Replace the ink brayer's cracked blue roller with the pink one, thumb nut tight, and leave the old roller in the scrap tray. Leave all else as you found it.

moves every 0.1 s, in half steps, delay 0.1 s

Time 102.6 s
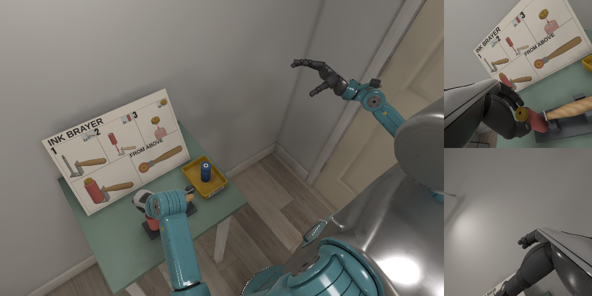C553 R572641423406496466468481593096t515488623i521606624m504606625e678683382 L460715347500600501594500466029t515476624i523432625m506431625e508689274

L502498504498394501500t500496500m500504500
L503498503498434501500t500496499i500503499m500503499
L503500501496484502500t502481494i499510497m500509496
L502502499497542499500t504468487i498516494m499516492
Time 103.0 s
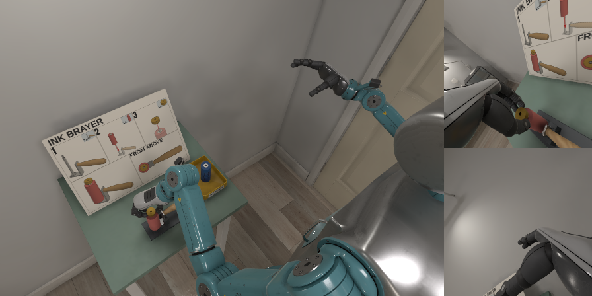C553 R572642423406496466468481593096t515488623i521606624m504606625e678683382 L459715347500600501597500525022t515472624i524435625m506434626e512690289

L499500498497588499500t504467486i497516494m499516492
L499500498500610500500t502472489i497515495m500515494e464486394
L501500497500614500500t502470488i497516495
L501500497499614498500t501473489i498515495m500513495
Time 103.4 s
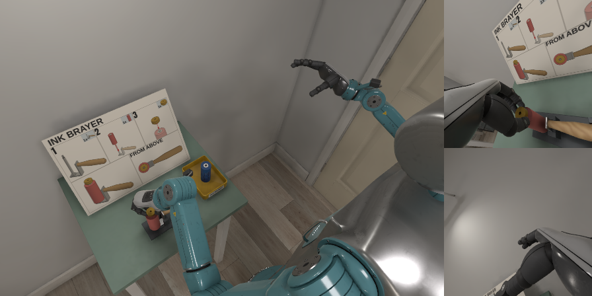C553 R572641423406496466468481593096t515488623i521606624m504606625e678683382 L459715347500600500593500463018t517470623i523436625m506436624e506687269

L500500500499614498500t500478492i499512496m500511496
L500502500501614497500t499484495i499509497m500508497
L499502498501614497500t499488497i499507498m500506498
L497500499501610497500t499491498i499505499m500505499
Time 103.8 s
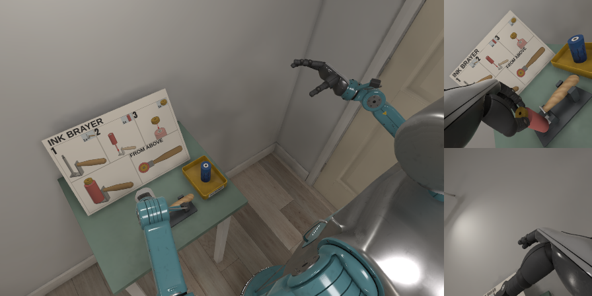C553 R572641423406496466468481593096t515488623i521606624m504606625e678683382 L460715347500600499534499406019t516470624i524437625m506436625e494675259

L497500499501608497500t499494498i499503499m500503499
L497502499501610497500t499494498
L498502501502614499500t499496499i499502499m500502499
L499502503500614500500t500498500i500501500m500501500
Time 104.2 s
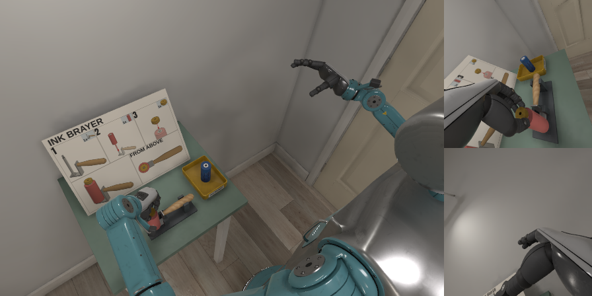C553 R572641423406496466468481593096t515488623i521606624m504606625e678683382 L459715347500600500456500410021t516471624i524436625m506435625e487668273

L499500503500608500500t500500501i501500500m500500501
L498498501499572498500t500501500i500499500m500499500
L500498500497530499500t500501500i500498500m500498500
Lt500502500i500498500m500497500
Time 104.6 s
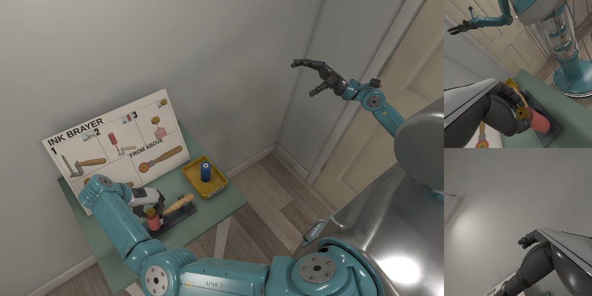C553 R572642423406496466468481593096t515488623i521606624m504606625e678683382 L459715347500600500411500454024t516473625i524434625m506434626e485660291

Lt500505500i500495500m500494500
L501500502500500500500t499505500i500495500
L501500502
hold
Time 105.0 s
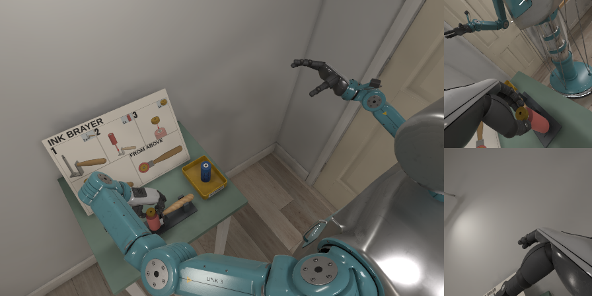C553 R572642423406496466468481593096t515488623i521606624m504606625e678683382 L459715347500600500411500455033t516477624i524429625m506429625e485660291

L499500498500488500500
L499502498500448500500
L500500500500410500500
L501498497500392500500
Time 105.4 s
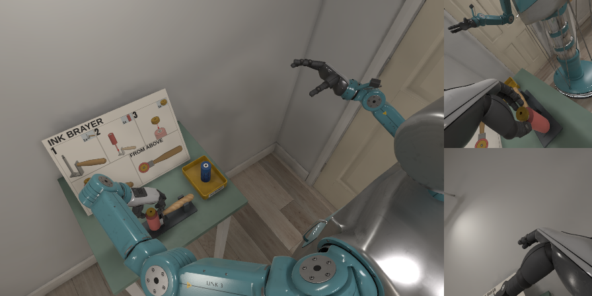C553 R572642423406496466468481593096t515488623i521606624m504606625e679683382 L459716347500600499425499434035t515478624i524428625m506428625e486666279

L501498497503386501500
L502500499503388501500e530530407
L503498501503392501500e540538440
L503498501503392501500e549552473
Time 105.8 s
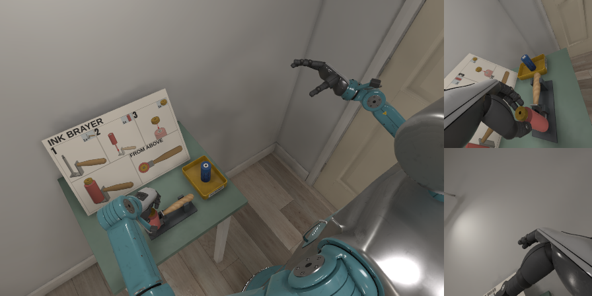C553 R572642423406496466468481593096t515488623i521606624m504606625e679683382 L459716346500600499498499400035t515478624i524428625m506428625e492673260

L501500502503388501500
L501500502503386501500
L501498502501386502500t500496500i499502500m500503500
L501500502500386500500t500494500i499505500m500505500
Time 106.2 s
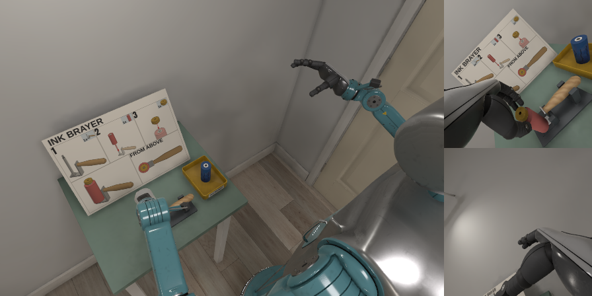C553 R572641423406496466468481593096t515488623i521606624m504606625e678684382 L459715347500600500572500430035t515478624i524428625m506428625e503685265

L499500503498386501500m500505500
L501500502498388501500t500495500i500505500m500505500
L502498504498396501500t500495499i500502500m500503499
L503500503496434502500t502478493i499510497m500510496
